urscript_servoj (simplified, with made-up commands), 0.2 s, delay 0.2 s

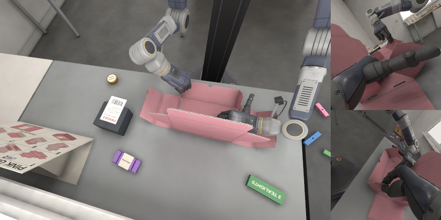R joints -2 11 9 97 37 -108 -82, 376 -126 82, -3 1 -100, 3 100 0, 0, tips 16 42 124, 23 53 125, 8 54 126, -10 40 59, -21 40 53. L joints 33 32 -52 46 96 -81 -102, 451 69 13, -10 -51 -86, -3 86 -51, 41, tips 122 -2 32, 21 -58 126, 6 -59 126, -12 -59 122, -26 -62 109. Torso joints 658. Base. Camera 713 -27 682, -33 -21 -92, -28 95 -11
right: servoj([-0.0383, 0.1880, 0.1532, 1.6854, 0.6539, -1.8908, -1.4351])
right: rq_move(255)
right: set_thumb([0.016, 0.042, 0.124])
right: set_index([0.023, 0.053, 0.125])
right: set_middle([0.008, 0.054, 0.126])
right: set_ring([-0.010, 0.040, 0.059])
right: set_little([-0.021, 0.040, 0.053])
left: servoj([0.5717, 0.5633, -0.9133, 0.8060, 1.6809, -1.4200, -1.7866])
left: rq_move(146)
left: set_thumb([0.122, -0.002, 0.032])
left: set_index([0.021, -0.058, 0.126])
left: set_middle([0.006, -0.059, 0.126])
left: set_ring([-0.012, -0.059, 0.122])
left: set_little([-0.026, -0.062, 0.109])
set_torso([0.658])
set_base([0.000, 0.000, 0.0000])

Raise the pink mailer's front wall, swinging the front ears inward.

right: servoj([-0.0178, 0.4459, 0.1399, 1.2914, 0.6112, -1.9310, -1.3990])
right: set_thumb([0.019, 0.072, 0.109])
right: set_index([0.020, 0.040, 0.119])
right: set_middle([0.004, 0.037, 0.117])
right: set_ring([-0.010, 0.041, 0.057])
right: set_little([-0.021, 0.040, 0.052])
left: servoj([0.5411, 0.5724, -0.9143, 0.7500, 1.6853, -1.4199, -1.7914])
left: rq_move(155)
left: set_thumb([0.122, -0.001, 0.031])
left: set_index([0.021, -0.057, 0.126])
left: set_middle([0.003, -0.051, 0.121])
left: set_little([-0.023, -0.062, 0.109])
set_torso([0.657])
set_base([0.000, 0.000, 0.0003])
